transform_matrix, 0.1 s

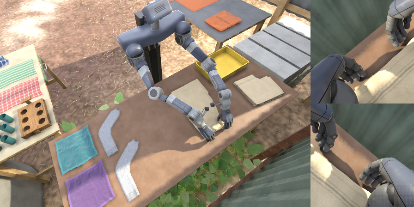R 745 -36 823, -3 14 -99, 98 22 0, 55, tips 15 12 124, 21 82 125, 4 81 125, -13 82 121, -28 84 109. L 740 97 824, -3 -14 -99, -98 19 0, 54, tips 15 -12 124, 21 -81 125, 4 -81 125, -12 -82 122, -28 -84 109. Base. Camera 981 -501 1959, -50 21 -84, 52 85 -9
right matrix: -0.220 0.975 -0.030 0.745 0.966 0.222 0.136 -0.036 0.139 0.001 -0.990 0.823; gripper: 0.055; thumb: 0.015 0.012 0.124; index: 0.021 0.082 0.125; middle: 0.004 0.081 0.125; ring: -0.013 0.082 0.121; little: -0.028 0.084 0.109
left matrix: -0.189 -0.982 -0.026 0.740 -0.971 0.191 -0.142 0.097 0.144 -0.001 -0.990 0.824; gripper: 0.054; thumb: 0.015 -0.012 0.124; index: 0.021 -0.081 0.125; middle: 0.004 -0.081 0.125; ring: -0.012 -0.082 0.122; little: -0.028 -0.084 0.109
base: 0.000 0.000 0.000

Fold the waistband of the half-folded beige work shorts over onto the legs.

right matrix: -0.219 0.975 -0.029 0.745 0.966 0.221 0.135 -0.036 0.139 0.002 -0.990 0.821; index: 0.021 0.081 0.125
left matrix: -0.189 -0.982 -0.025 0.740 -0.971 0.191 -0.141 0.097 0.143 -0.003 -0.990 0.822; ring: -0.013 -0.082 0.122; little: -0.028 -0.083 0.109
